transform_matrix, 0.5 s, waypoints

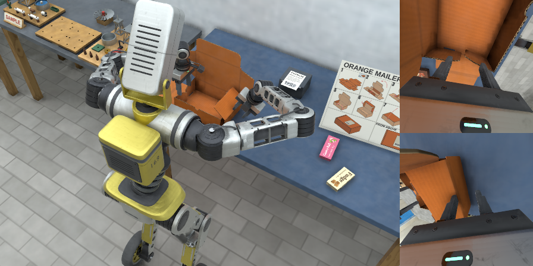R 463 -131 84, 6 46 -89, -5 -89 -46, 42. L 472 156 83, 0 0 -100, -100 5 0, 63. Base. Camera -628 -593 1285, 56 34 -75, 51 -86 -1
right matrix: 0.997 -0.049 0.058 0.463 -0.071 -0.886 0.457 -0.131 0.029 -0.460 -0.887 0.084; gripper: 0.042
left matrix: -0.047 -0.999 0.003 0.472 -0.999 0.047 0.002 0.156 -0.002 -0.003 -1.000 0.083; gripper: 0.063
base: 0.000 0.000 0.000

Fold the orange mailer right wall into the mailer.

right matrix: 0.954 -0.004 0.300 0.472 -0.066 -0.978 0.196 -0.087 0.293 -0.207 -0.934 0.075; gripper: 0.047
left matrix: -0.047 -0.999 -0.001 0.472 -0.999 0.047 0.001 0.156 -0.001 0.001 -1.000 0.073; gripper: 0.064
